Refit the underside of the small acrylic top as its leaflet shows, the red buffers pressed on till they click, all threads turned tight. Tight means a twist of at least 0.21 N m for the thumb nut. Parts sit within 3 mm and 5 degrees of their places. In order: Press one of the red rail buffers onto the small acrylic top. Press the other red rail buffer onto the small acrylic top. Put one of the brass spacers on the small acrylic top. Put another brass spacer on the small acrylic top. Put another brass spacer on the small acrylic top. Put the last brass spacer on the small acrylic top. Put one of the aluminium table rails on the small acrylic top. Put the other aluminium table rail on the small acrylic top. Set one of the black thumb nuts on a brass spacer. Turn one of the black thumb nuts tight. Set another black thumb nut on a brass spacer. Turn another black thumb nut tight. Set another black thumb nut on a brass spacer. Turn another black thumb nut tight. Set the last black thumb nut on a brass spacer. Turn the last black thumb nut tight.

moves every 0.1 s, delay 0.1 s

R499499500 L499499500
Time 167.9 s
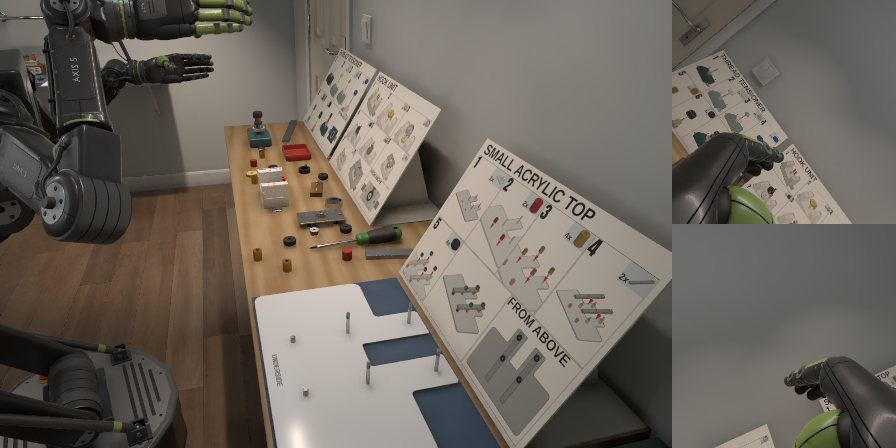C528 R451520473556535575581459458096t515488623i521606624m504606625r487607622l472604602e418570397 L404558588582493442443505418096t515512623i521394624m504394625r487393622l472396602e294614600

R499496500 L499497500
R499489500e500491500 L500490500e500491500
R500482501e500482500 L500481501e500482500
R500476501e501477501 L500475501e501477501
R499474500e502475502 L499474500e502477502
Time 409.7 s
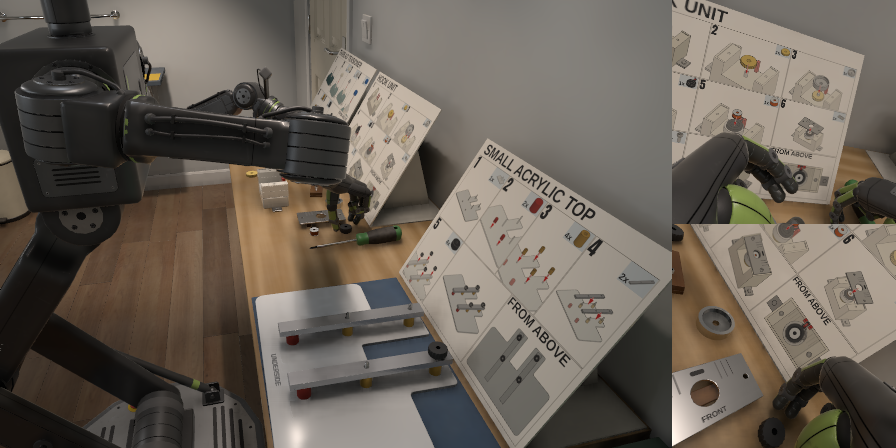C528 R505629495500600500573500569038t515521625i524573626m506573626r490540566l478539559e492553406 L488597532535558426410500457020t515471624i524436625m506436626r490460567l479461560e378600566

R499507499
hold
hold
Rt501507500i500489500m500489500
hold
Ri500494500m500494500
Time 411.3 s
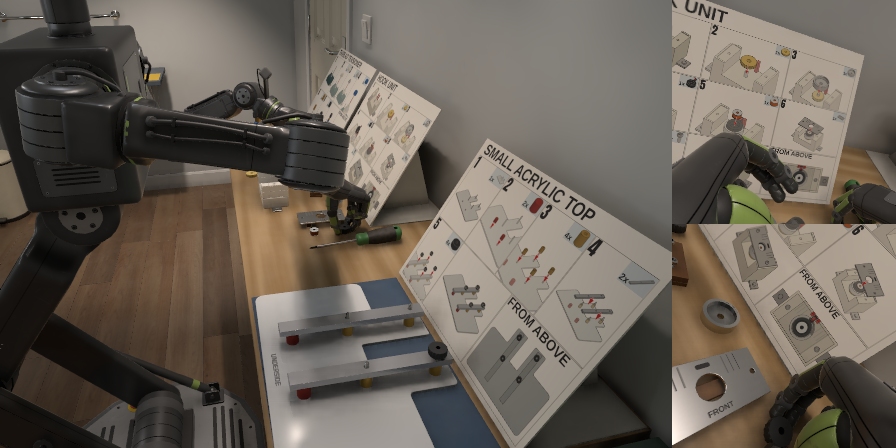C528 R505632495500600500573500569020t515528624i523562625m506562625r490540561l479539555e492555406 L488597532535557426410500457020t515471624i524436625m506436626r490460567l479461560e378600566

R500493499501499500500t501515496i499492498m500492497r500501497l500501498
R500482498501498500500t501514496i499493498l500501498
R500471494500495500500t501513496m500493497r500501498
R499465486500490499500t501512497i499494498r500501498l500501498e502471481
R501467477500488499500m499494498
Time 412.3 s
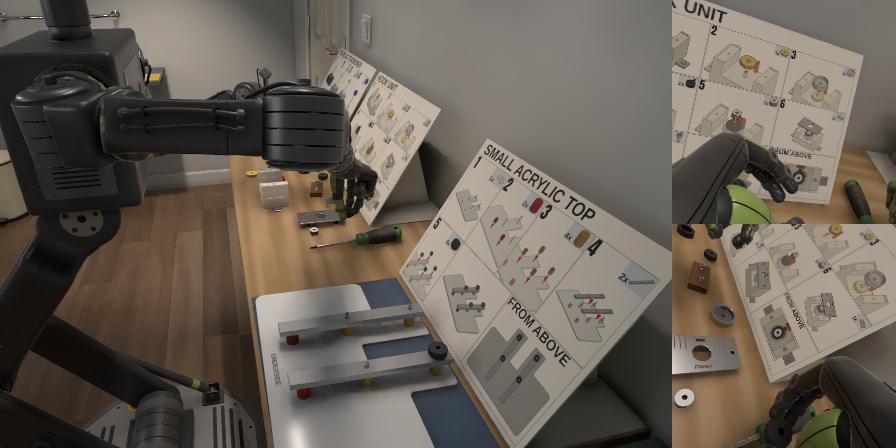C528 R506613478501600501553499585020t515527625i524562625m506562625r490543556l478542551e490540386 L488597531535558426410500457020t515471624i524436625m506436626r490460567l479461560e379601567

Rt501512497m500495498
Ri499495498
Rt501511497
Rt501512497 B499496500
B496485500
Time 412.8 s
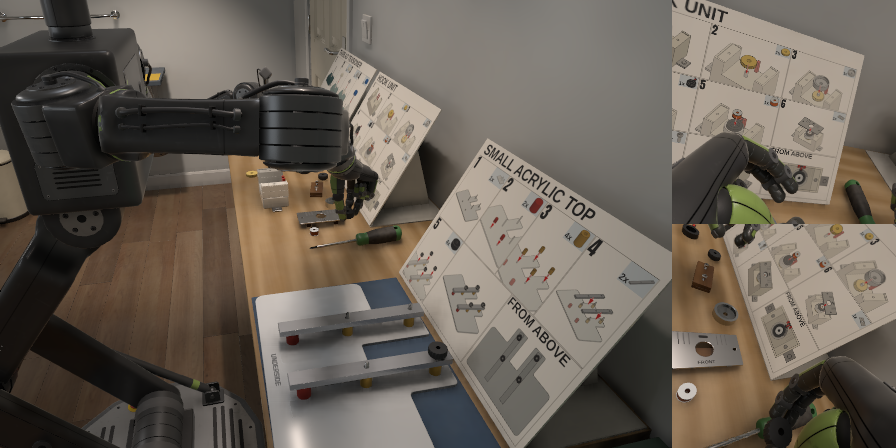C528 R506613477500600500552500585021t515527624i524562625m506562625r490543556l478542551e490539384 L488597532535557426410500457020t515471624i524436625m506436626r490460567l479461560e379601567

Rt501515496i499493498m500493497 B492471500
Rt501516496 B489457500
R500498493i499492498m500492497 B487449499
B486447499
B487450500
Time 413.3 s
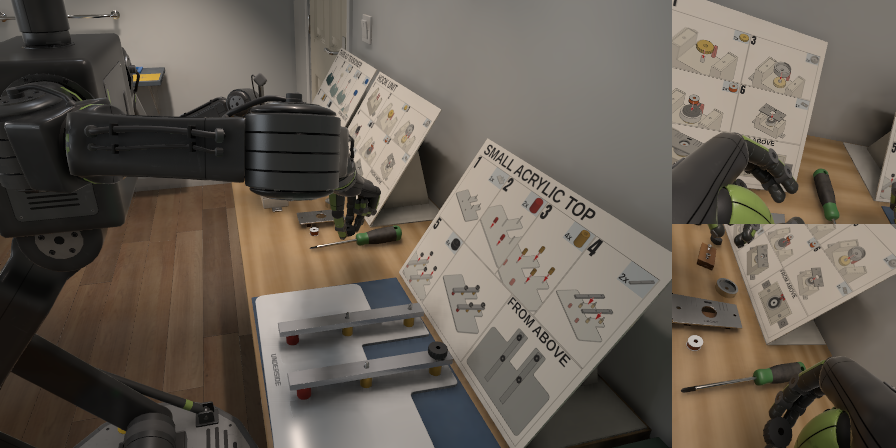C528 R506613455500600501553499585020t515527624i524561625m507562625r490543556l478542551e489539365 L487597509535558426409500458020t515471624i524436625m506436626r490460567l479461560e379601549

B489458500
Rt501514496i499494498m499493497 B493471500
Rt501513497m499494498 B497486500
Rt501512497
hold
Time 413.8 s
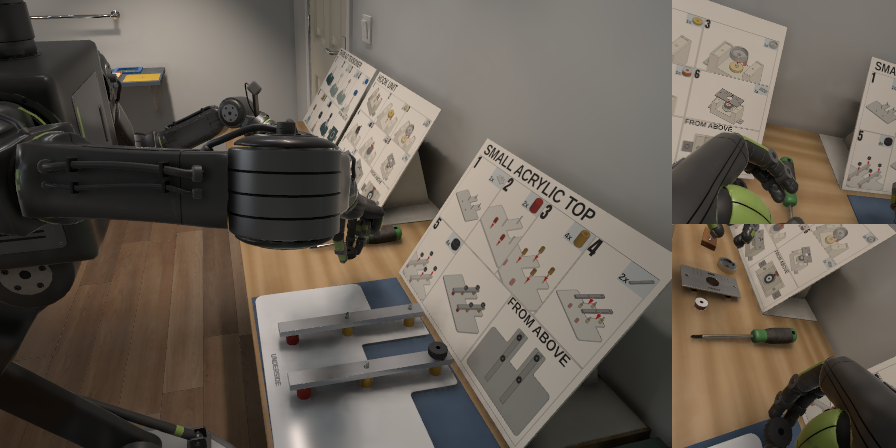C528 R506613438500600501552499585020t515527624i524561625m506562625r490543556l478542551e489539346 L487597492535558426410500457020t515471624i524436625m506436626r490460567l479461560e378601529

hold
hold
hold
hold
hold
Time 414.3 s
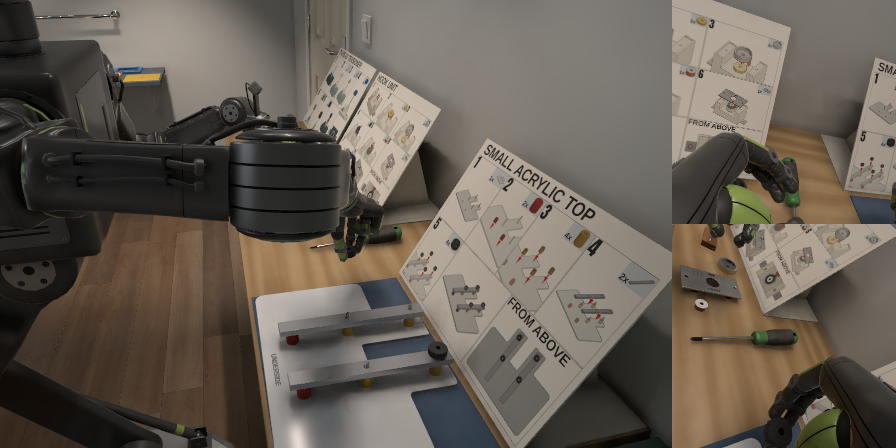C528 R505613439500600501552500585020t515527624i524561625m506562626r490543556l478542551e489539346 L487597494535558426410500457020t515471624i524436625m506436626r490460567l479461560e378601529

hold
hold
R500498487500494500500
R501498474500488500500
R502498470500484500500
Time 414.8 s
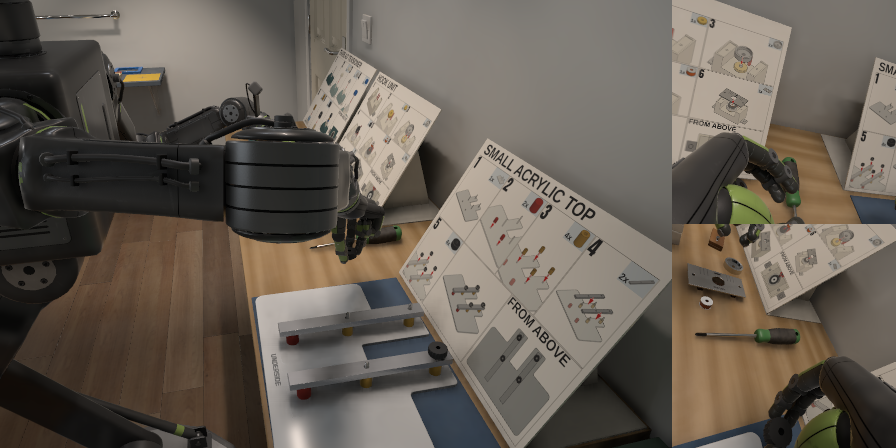C528 R506613436500600500547500588020t515527624i524561625m506562626r490543556l478542551e488539344 L487597494535557426410500457020t515471624i524436625m506436626r490460567l479461560e378601529

R502497473500482500500
R502497476500481499500
R501498477500480499500
R501498477500480500500
R501498477500480500500
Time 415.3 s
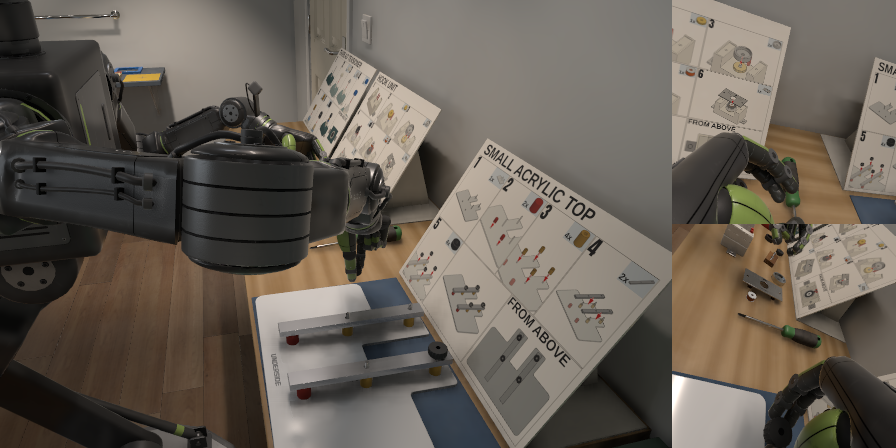C528 R507612422500600500514500599020t515527624i524561625m506562626r490543556l478542551e483538332 L487597494535557426410500457020t515471624i524436625m506436626r490460567l479461560e378601529

R501498477500480500500
R501498477500481499500
R501498478500481499500e497507494
R501498478500480500500e499504498
R501498478500480500500
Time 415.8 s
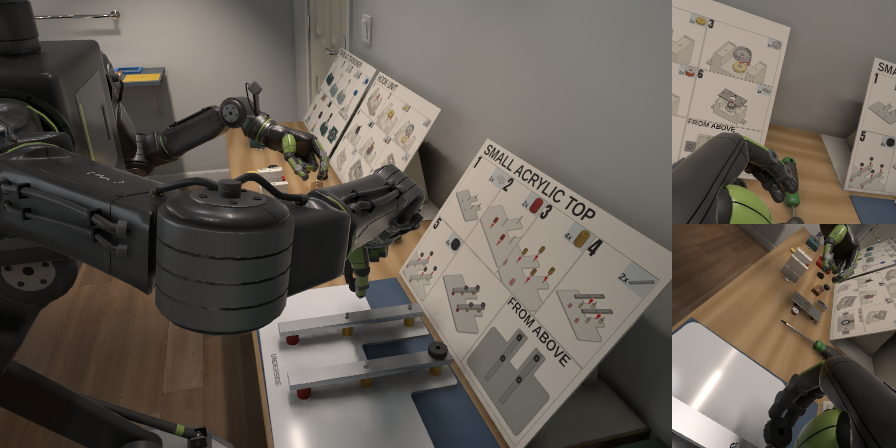C528 R508611410500600501478499597020t515527624i524561625m506562626r490543556l478542551e480544325 L487597494535558426410500457020t515471624i524436625m506436626r490460567l479461560e378601529

R501499478500481499500
R500499477499481499500
R500498477499480500500
R501499478499480500500
R501499479500481500500
